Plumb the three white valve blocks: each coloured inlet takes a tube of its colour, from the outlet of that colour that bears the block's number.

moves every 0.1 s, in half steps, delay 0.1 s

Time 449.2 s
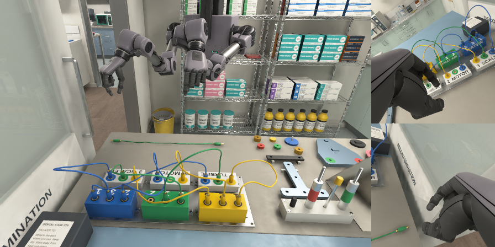C529 R432577459502599489425494434011t515528624i522565626m505543574r489540566l473537560e480571543 L508564433489599495499505600011t515472624i522436625m505456574r489460566l473463559e536568517

R500600477511462532500
R501618475512456538500
R500614477512458538500
R500614477512458536500
R500606477509460535500
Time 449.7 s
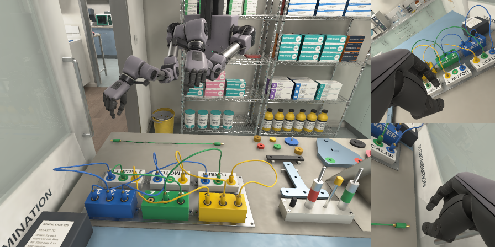C529 R431602454476597496453485413011t515528624i522565626m505543574r489540566l473537560e484581548 L508564433490599495499505600011t515472624i522436625m505456574r489460566l473463559e536568517

R500580484507470527500
R501554489505480517500
R498524494
R499510498
hold
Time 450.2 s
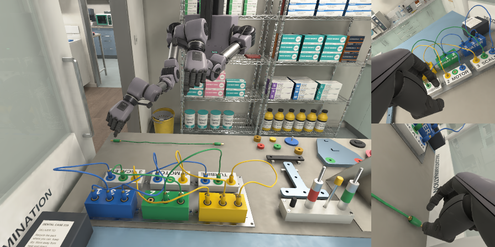C529 R431620450458591494478484404011t515528624i522565626m505543574r489540566l473537560e484585551 L508564433490599495499505600011t515472624i522436625m505456574r489460566l473463559e536568517

R500500500500500500500
R500500500501500502500
R500504500500500506500
R502508501499500513500
R504514501501500520500
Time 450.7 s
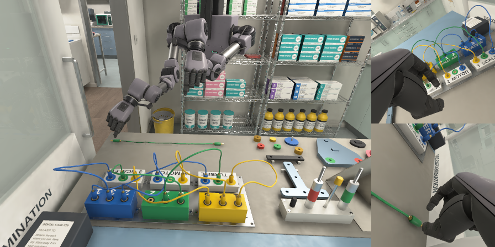C529 R430620450456589494479483404011t515528624i522565626m505543574r489540566l473537560e484585551 L508564433489599495499505600011t515472624i522436625m505456574r489460566l473463559e536568517

R506518500501502527500
R506522500500502531500
R505524503500502531500
R502526501501500527500
R502528499501500520500
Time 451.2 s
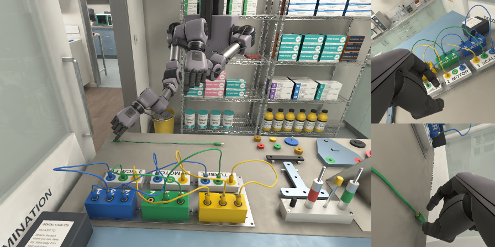C529 R431625450435576495482479404011t515528624i522565626m505543574r489540566l473537560e488588553 L508564433490599495499505600011t515472624i522436625m505456574r489460566l473463559e536568517

R502524499501500512500
R502516499500500506500
R500508500
hold
R499506502
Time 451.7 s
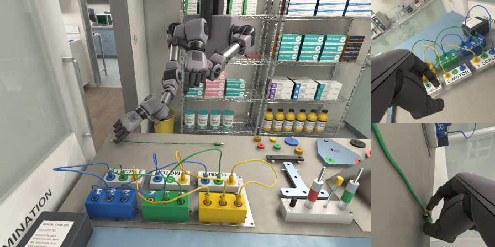C529 R432628450429571495484477404011t513528624i522565626m505543574r489540566l473537560e487589553 L508564432489599495499505600011t515472624i522436625m505456574r489460566l473463559e536568517

Rt503500501
Rt503501501i500497500
R499506502500500500500t502505500i499494500
Rt502506500
Rt502506500i499494500
R498504501t502505500i499494500
Rt502505500i499494500
Rt503503499i500496499
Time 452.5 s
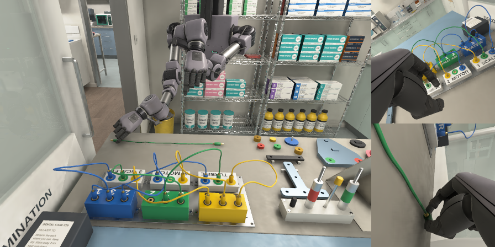C529 R431629450429570495484477404003t513533625i521558626m505543574r489540566l473537560e487589553 L508564433489599495499505600011t515472624i522436625m505456574r489460566l473463559e536568517

Rt503508498i500493497m500500499r500500499l500501499
Rt503509497i500492496m500500497r500500497l500500497
Rt502510497i499491496
Rt502509498i499491497m500500497r500500497l500500497
Rm500500497r500500497l500500498
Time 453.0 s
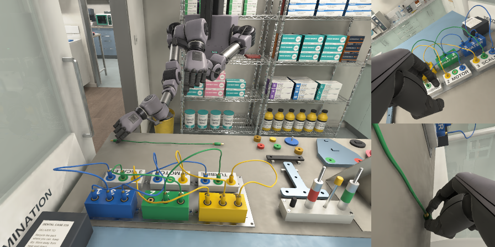C529 R431629450429570495484477404000t513534624i521556626m505543572r489540563l473537557e486589553 L508564432489599495499505600011t515472624i522436625m505456574r489460566l473463559e536568517

hold
R499500502501500498500t503511497i499489496m500500497r500500497l500500498
R501484504501500487500t503517494i498483493m500500497 L506504498
R501464502499500475500t503519494i498481492m500500497r500501497l500501498 L514508498
R506442498497500459500t504517494i499483493m500500497l500501498 L526514495
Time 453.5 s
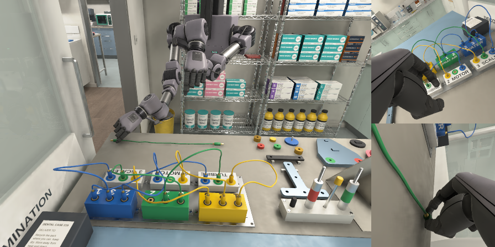C529 R431628451432573495483478404000t513535624i521556626m505544567r489540559l473538554e487589553 L508565432489599495499505600011t515472624i522436625m505456574r489460566l473463559e537568517

R510430499498502447500t505518494i498482492r500501498 L531518494
R519426501498500438500t506520493i498480491m500501498r500501498l500501498 L533520493
R530430504500496438500i498479490m500501498 L533520493
R551430513502492437500t507521492r500501499l500501499 L535520492
R572432520502488439500m500501499l500501499 L535520492
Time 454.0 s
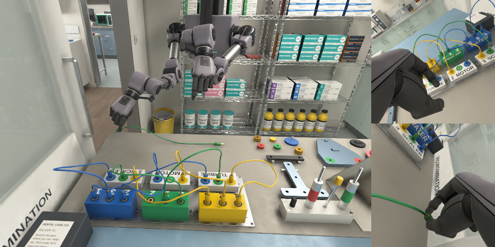C529 R436612451470595494476486404000t510536624i521555626m505544564r488542556l473539552e486584550 L515569431489599495499505600011t515472624i522436625m505456574r489460566l473463559e541574516

R588434528504484439500 L536520494
R598436531504482439500 L536520494
R598438531505484441500 L531520494
R591444531506484446500 L529516494
R571458524505488457500 L524512496
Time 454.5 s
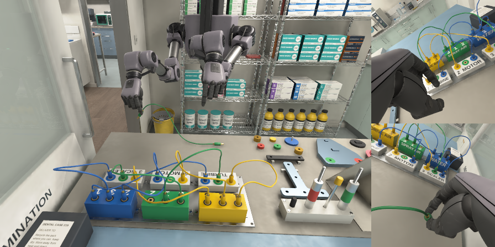C529 R460596458522598496485499401000t510536624i521555626m505545563r488543556l472540551e485582549 L524574429489599495499505600011t515472624i522436625m505456574r489460566l473463559e547579515

R548472516504492470500 L516508498
R522490506 L508504498
R507496502t508517494i498482492
R500500500501500498500t508511497i499488495 L500500500
Rt508510498i499490496
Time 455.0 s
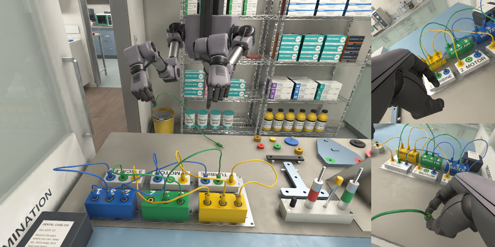C529 R472589462542591500492504400000t510536624i521555626m505545563r488543556l472540551e485582549 L528576429489599495499505600011t515472624i522436625m505456574r489460566l473463559e549581515

hold
Rt504511497
B494496498
B483489494
B473482490
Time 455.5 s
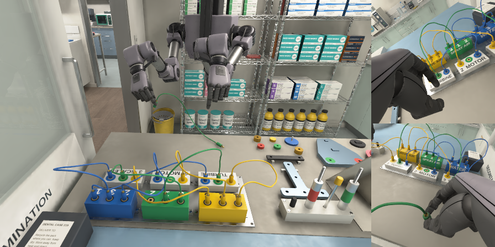C529 R472588462543590500492504400002t514534625i521556626m505545563r488543556l472540551e484582550 L528576429490599495500505600011t515472624i522436625m505456574r489460566l473463559e549581516

B471481490
B480486493
hold
hold
hold
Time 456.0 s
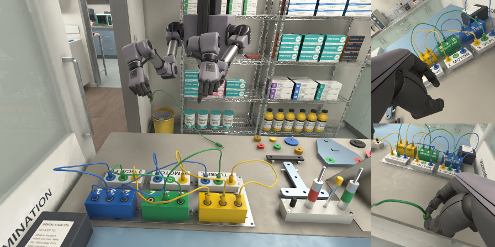C529 R466589478543590500489505401002t514534625i521556626m505545563r488543556l472540551e481582564 L521576443489599496502504600011t515472624i522436625m505456574r489460566l473463559e545581528

hold
Rt502512496
hold
hold
L511522501496508493500
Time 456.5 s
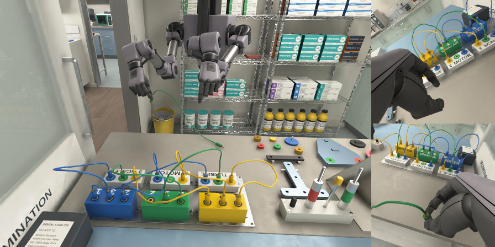C529 R466589476543590499490504401001t513534625i521556626m505545563r488543556l472540551e481582563 L521576442489599496502505600011t515472624i522436625m505456574r489460566l473463559e545581527

L521550502492516486500
L535582505485524477500
L543602507481530470500
L548614510480534466500
L550616509480536466500
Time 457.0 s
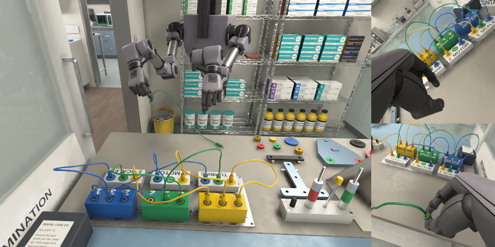C529 R466589476543590500490504401001t513535624i521556626m505545563r488543556l472540551e481582563 L528590442503599487519512597011t515472624i522436625m505456574r489460566l473463559e550592534

L550614507481536468500
L545602506481532470500
L535576505485524477500
L522552504490516486500
L511526501494508493500
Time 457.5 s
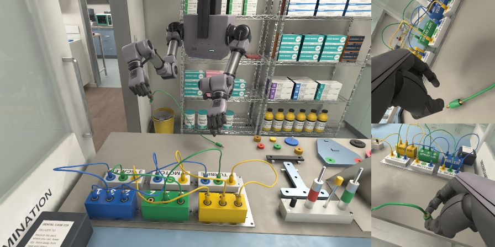C529 R466589476543590500490505401001t513535624i521556626m505545563r488543556l472540551e481582563 L540616444523592469549517585011t515472624i522436625m505456574r489460566l473463559e562609548

hold
hold
hold
L500504500496500495500
L499508502491500490500
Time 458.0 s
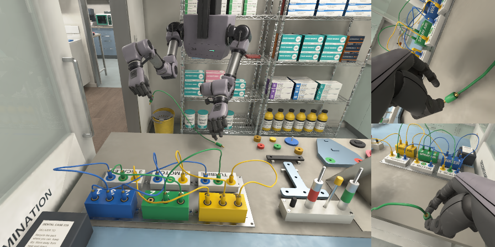C529 R466589476543590499490504401001t513535624i521556626m505545563r488543556l472540551e481582563 L542620444525590465553517583011t515472624i522436625m505456574r489460566l473463559e564611551

L497516505486500485500
Rt502511497 L497520505483500482500
L497524505480500479500
L497522503478500479500
L497528503481500482500
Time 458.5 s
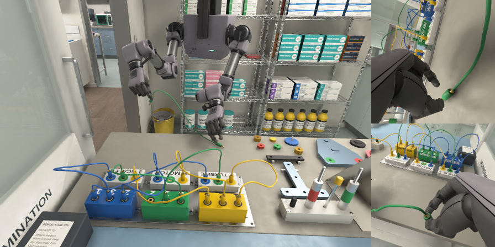C529 R466589476543590500490504401001t512535624i521556626m505545563r488543556l472540551e481582563 L542623444537581455555520581011t515472624i522436625m505456574r489460566l473463559e562612557

L499528502486500485500
L499524502491502490500
L498514501495502495500
L500508500
hold
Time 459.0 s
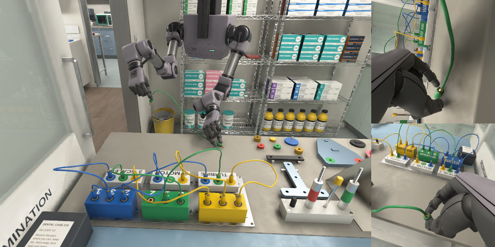C529 R466589476543590500490504401001t512535624i521556626m505545563r488543556l472540551e481582563 L541628444545571445559523578011t514472624i522436625m505456574r489460566l473463559e562614562

hold
Lt502498500i500503500
Lt502496500i500505500
hold
Li500505500
Lt502497501i500505500
Rt504511497 Lt502497501i500505500
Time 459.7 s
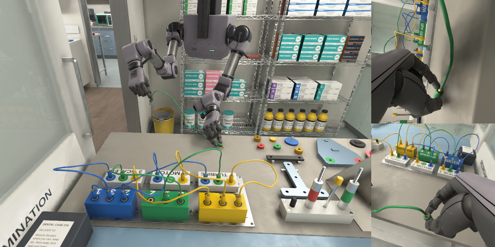C529 R466589476543590500490504401001t512535624i521556626m505545563r488543556l472540551e481582563 L541628444545570445559523578006t513469624i522440626m505456574r489460566l473463559e562614562

Lt502496500i500505500
Lt502498499i500502499
Lt502493498i499506497m500500499r500500499l500500499
Lt502492498i499507497m500500497r500500497l500500497
hold
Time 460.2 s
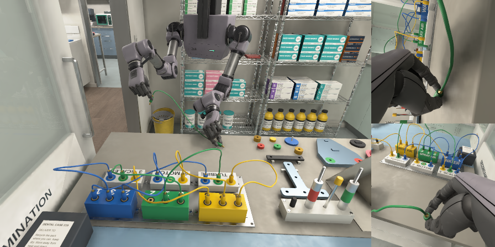C529 R466589476543590499490504401001t512535624i521556626m505545563r488543556l472540551e481582563 L541628444545570445559523578003t513468624i521444626m505456574r489460566l473463559e562614562

Lm500500497r500500497
Lt503493498m500500497r500500497l500500498
Lm500500497l500500498
Lm500500497r500500497l500500498
R496496501500502500500 L502496499503498503500t503489497i499511496m500500497l500499498
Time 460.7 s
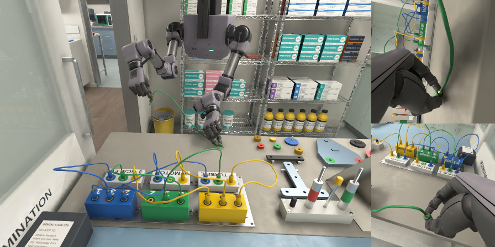C529 R466589476543590499490504401001t512535624i521556626m505545563r488543556l472540551e481582563 L541628444545571445559523578002t513467624i521445625m505456569r489460561l473463555e562614562

R492492500500508500500t504510497i499490496 L500486500508498508500t504484495i499515494m500500497r500499497l500499498
R481482497500516500500i499491497 L500468500517500516500t503487496i499513495m500500497l500499498
R470470496500526500500m500500501l500500501 L497448503526500526500t502491498i499508497m500500497r500499498l500499498
R459460495500532500500t504509498r500500501 L493436504534500534500t503492498i500507497m500499498r500499499
R457456495500536500500 L488434508537500538500t503491498i499509497r500499499l500499499
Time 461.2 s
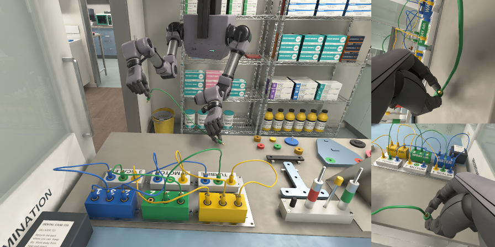C529 R463586476543590496482504402001t513535624i521556626m505545563r488543556l472540551e481581563 L541625445539578452556521580001t513466624i521445625m505456565r488459558l473461553e561613558

R455456496500538500500 L479428508538496539500t503489497i499510496m500499499r500499499l500499499
R457456495500538500500 L467424509536492540500t503487496i499512495
R455456496500538500500m500499501 L449416510531486539500t503486495i499514494
R455456494500538500500t502509498 L433410512527480538500t503484495i499515494
R455456496501538502500 L423412513522476535500t503487496i499513495
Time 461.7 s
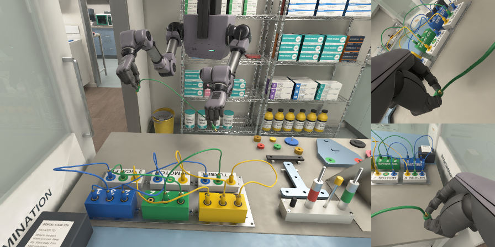C529 R451574474539590481448505414002t513534625i521556626m505545564r488543557l472540552e478577560 L533605448507598482545513588001t513466624i521445625m505455563r488457556l472460551e559604543

R455456496501538502500 L421414513519474532500t503492498i499508497
R457456495500538500500t503510497i499490496 L423414513519474532500t504494498i500507497
R457458495500538500500t503509497i499491496 L421412513519474532500m500500501
R457458495500538500500i499491497 L421416513521474532500t503492498i499508497
R457458495500538500500 L421418513519474530500t503489497i499510496
